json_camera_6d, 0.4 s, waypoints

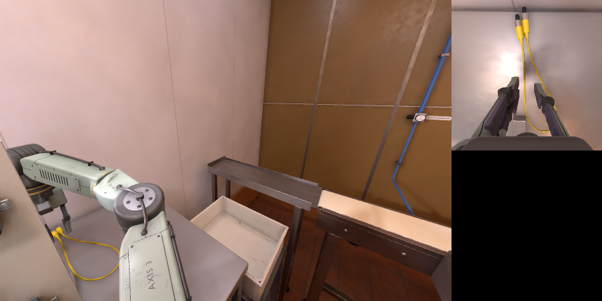R -526 254 473, 0 94 33, 61 -27 75, 29. Base. Head -22 19. Camera 1355, 0 -94 -33
{"arm": {"position": [-0.526, 0.254, 0.473], "rotation": [-0.796, -0.198, 0.573, 0.606, -0.266, 0.750], "gripper": 0.029}, "base": [0.000, 0.000, 0.000], "head": [-0.391, 0.338]}

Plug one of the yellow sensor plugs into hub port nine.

{"arm": {"position": [-0.533, 0.313, 0.491], "rotation": [-0.795, -0.201, 0.572, 0.606, -0.262, 0.751], "gripper": 0.029}, "base": [0.000, 0.000, 0.000], "head": [-0.391, 0.338]}
